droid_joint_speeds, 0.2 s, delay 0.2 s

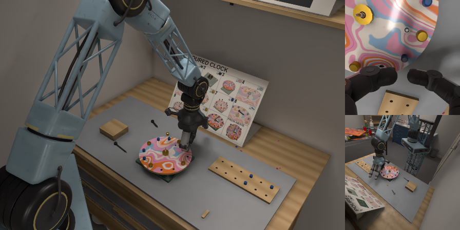R joints -39 39 -11 109 13 33 -26, 606 315 941, 1 0 -100, 71 71 0, 13, tips 0 -20 158, 30 124 158, 0 17 160, -30 124 157. Torso joints 582. Camera 164 -515 1778, 32 74 -59, 92 -39 2

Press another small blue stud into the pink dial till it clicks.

[0.27, 0.06, -0.15, -0.09, 0.16, 0.07, 0.25, 0.91, 0.000, 0.000, 0.000, 0.000, 0.005, -0.005, 0.000, 0.000, 0.000, 0.000, 0.000, 0.000, 0.000]
